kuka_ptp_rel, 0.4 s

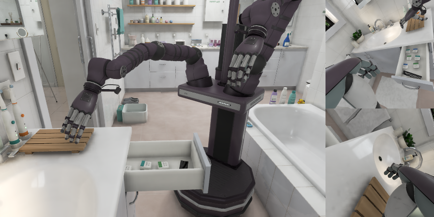R joints -1 75 30 36 -53 39 -28, 897 -108 187, 26 -26 -93, 70 72 0, 114, tips 15 -48 120, 21 134 124, 4 134 123, -13 134 119, -31 134 100. L joints 9 -15 13 131 -33 30 22, 470 290 373, 0 0 -100, -100 0 0, 114, tips 15 24 137, 21 -109 141, 4 -109 141, -13 -110 136, -28 -111 118. Torso joints 512. Camera 1197 576 564, -68 -62 -39, -67 74 0

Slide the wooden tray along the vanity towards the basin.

R: PTP_REL {A1 -0.17, A2 0.87, A3 0.47, A4 -1.38, A5 -0.04, A6 0.35, A7 -0.73}
